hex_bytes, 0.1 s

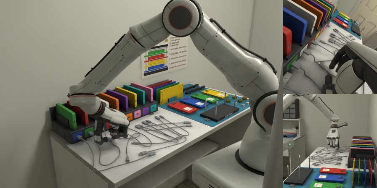R -138 553 969, -9 99 10, 75 0 66, 9, tips 25 44 154, 25 88 157, 9 61 105, -14 57 94, -30 56 84. Base. Camera 572, -1 34 94, 100 2 0

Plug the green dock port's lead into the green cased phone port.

8008008007FC7FB812EFC800800800800800800800800800800800800800800800800800800
